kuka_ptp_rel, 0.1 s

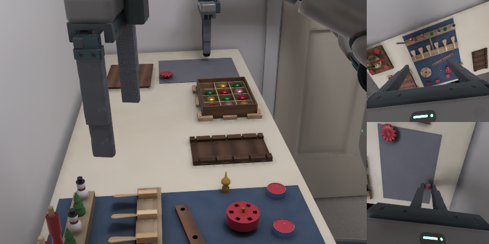R joints 134 69 -124 89 105 -98 6, 544 -567 48, 0 0 -100, 18 -98 0, 24. L joints 151 36 -138 63 132 -108 13, 583 430 303, 0 0 -100, 0 -100 0, 128. Torso joints 391. Base. Camera 438 910 563, 11 -87 -48, -99 -12 -3

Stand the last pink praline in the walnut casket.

R: PTP_REL {A1 1.03, A2 -1.03, A3 -0.48, A4 2.26, A5 1.42, A6 0.41, A7 2.94}
R: GRIP(24.3)
L: PTP_REL {A1 -0.02, A2 -0.07, A3 0.01, A4 -0.15, A5 0.02, A6 -0.09, A7 -0.06}
